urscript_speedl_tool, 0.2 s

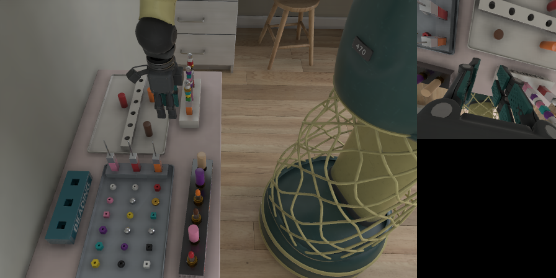R -113 656 616, 1 100 0, 8 0 100, 34. Camera 796, 0 79 61, 100 0 0

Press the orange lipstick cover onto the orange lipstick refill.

speedl(in_tool([0.119, 0.194, 0.003, 0.00, 0.00, 0.00]), a=5)
rq_move(177)
